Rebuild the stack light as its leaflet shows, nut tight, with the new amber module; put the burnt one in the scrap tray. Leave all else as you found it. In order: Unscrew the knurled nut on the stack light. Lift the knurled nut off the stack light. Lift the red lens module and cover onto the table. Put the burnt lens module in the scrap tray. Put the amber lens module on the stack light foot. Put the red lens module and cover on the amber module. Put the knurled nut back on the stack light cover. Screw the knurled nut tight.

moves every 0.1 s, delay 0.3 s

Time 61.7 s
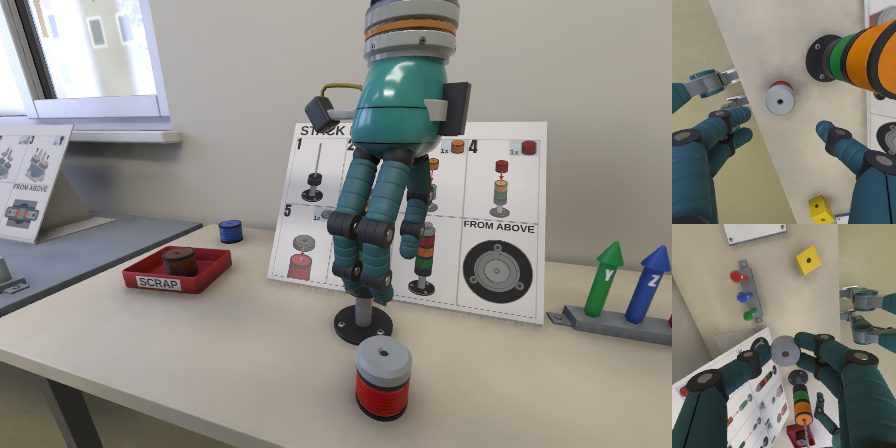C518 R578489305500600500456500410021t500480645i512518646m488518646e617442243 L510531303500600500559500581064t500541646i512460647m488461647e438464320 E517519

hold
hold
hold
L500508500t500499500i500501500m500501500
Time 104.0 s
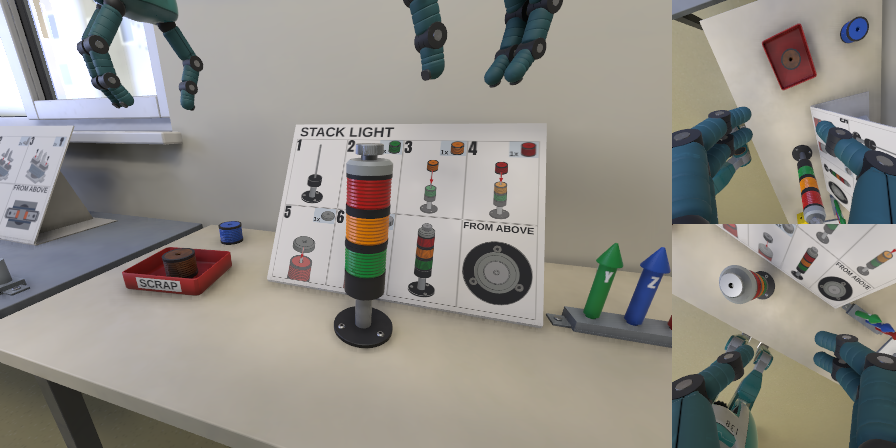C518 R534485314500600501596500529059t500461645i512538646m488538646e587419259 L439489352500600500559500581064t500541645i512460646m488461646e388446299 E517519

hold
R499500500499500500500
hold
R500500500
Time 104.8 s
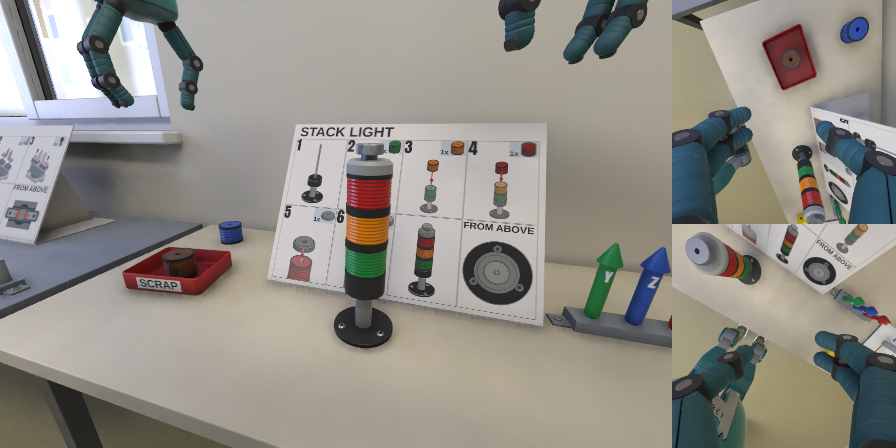C518 R541483310500600500596500529059t500461645i512538646m488538646e592419255 L439489352500600500559500581064t500541645i512460646m488461646e388446299 E517519

hold
hold
hold
hold
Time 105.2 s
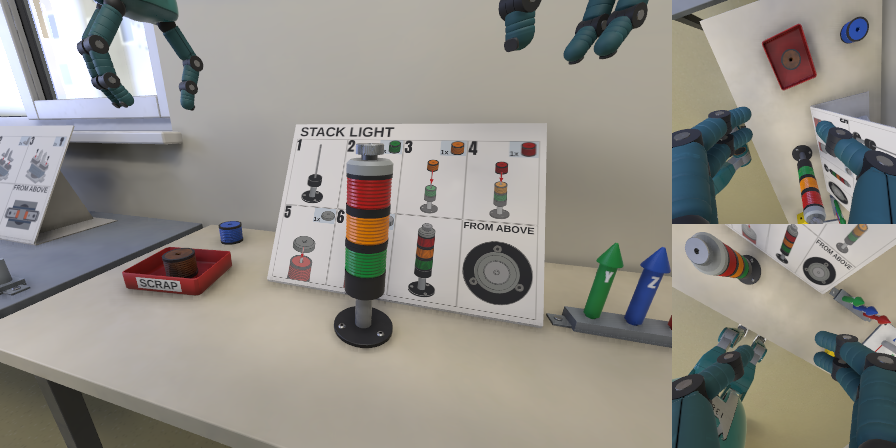C518 R541483310500600500596500529059t500461645i512538646m488538646e592419255 L439489352500600500559500581064t500541645i512460646m488461646e388446299 E517519

hold
hold
hold
hold
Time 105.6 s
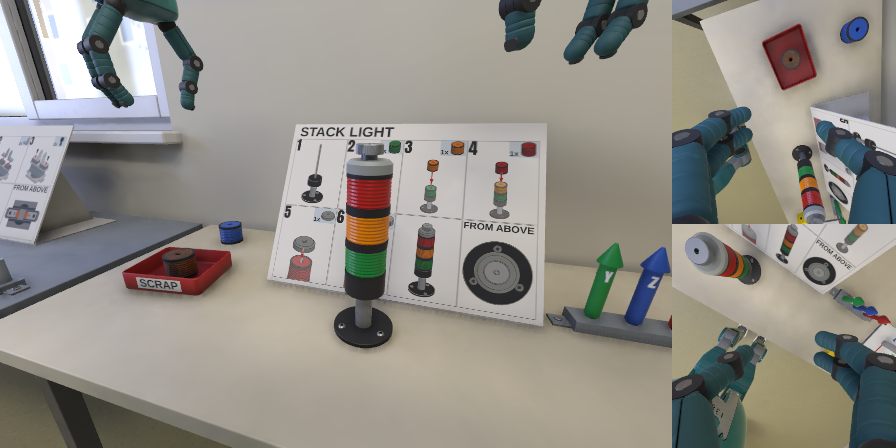C518 R541483310500600500596500529059t500461645i512538646m488538646e592419255 L439489352500600500559500581064t500541645i512460646m488461646e388446299 E517519

done
